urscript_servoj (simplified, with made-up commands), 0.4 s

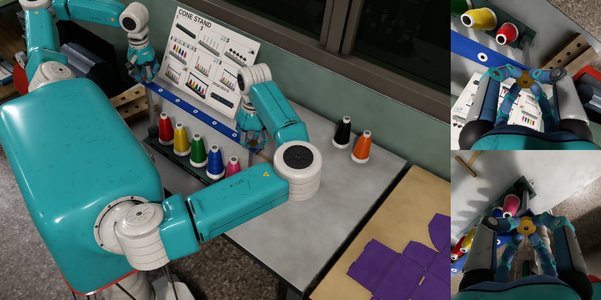R joints 91 32 -71 91 -85 93 55, 442 -50 270, -1 -1 -100, -92 -38 1, 19, tips 0 -19 122, 20 0 123, 0 14 121, -13 0 121. L joints 57 97 -49 130 -78 86 -132, 326 377 270, 0 -1 -100, -100 1 0, 20, tips 0 15 122, 16 0 122, 0 -19 122, -17 0 122. Torso joints 503. Base. Camera -66 -719 1116, 37 58 -72, 84 -54 -1
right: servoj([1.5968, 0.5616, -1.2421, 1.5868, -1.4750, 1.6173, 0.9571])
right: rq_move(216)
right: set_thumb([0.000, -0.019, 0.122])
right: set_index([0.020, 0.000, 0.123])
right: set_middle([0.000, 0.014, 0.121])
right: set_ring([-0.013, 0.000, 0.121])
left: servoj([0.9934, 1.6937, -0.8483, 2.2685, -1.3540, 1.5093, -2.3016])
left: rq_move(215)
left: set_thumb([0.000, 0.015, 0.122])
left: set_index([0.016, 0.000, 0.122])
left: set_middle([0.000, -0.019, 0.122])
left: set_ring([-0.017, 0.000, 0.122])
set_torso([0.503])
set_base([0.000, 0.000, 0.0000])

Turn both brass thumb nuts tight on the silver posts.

right: servoj([1.5982, 0.5629, -1.2459, 1.5855, -1.4726, 1.6134, 1.0850])
right: rq_move(247)
right: set_thumb([0.000, 0.003, 0.109])
right: set_index([-0.013, -0.002, 0.101])
right: set_middle([0.002, -0.009, 0.106])
right: set_ring([0.010, -0.003, 0.105])
left: servoj([0.9872, 1.6933, -0.8432, 2.2651, -1.3532, 1.5108, -2.4009])
left: rq_move(245)
left: set_thumb([0.000, -0.004, 0.110])
left: set_index([-0.013, 0.001, 0.102])
left: set_middle([0.000, 0.012, 0.100])
left: set_ring([0.011, 0.002, 0.103])
